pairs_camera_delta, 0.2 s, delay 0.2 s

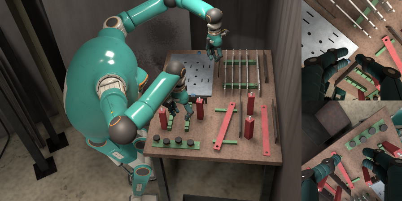R 123 58 1371, 15 71 69, -73 -39 56, 39, tips 0 -29 146, 12 27 147, -12 27 147. L 318 -211 1669, 14 71 68, 46 57 -69, 13, tips 0 15 145, 12 -14 147, -12 -14 147. Base. Camera 1267, -14 -71 -69

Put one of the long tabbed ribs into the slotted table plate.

R: position x=+0 y=+0 z=+0 grip=+1 thumb thumb_x=+0 thumb_y=+0 thumb_z=+0 index index_x=+0 index_y=+0 index_z=+0 middle middle_x=+0 middle_y=+0 middle_z=+0 | L: position x=+48 y=-2 z=+83 rotation rx=-4.5 ry=-19.3 rz=-20.1 grip=-1 thumb thumb_x=+0 thumb_y=+0 thumb_z=+0 index index_x=+0 index_y=+0 index_z=+0 middle middle_x=+0 middle_y=+0 middle_z=+0 | base forward=+0 left=+0 turn_left=+0.0
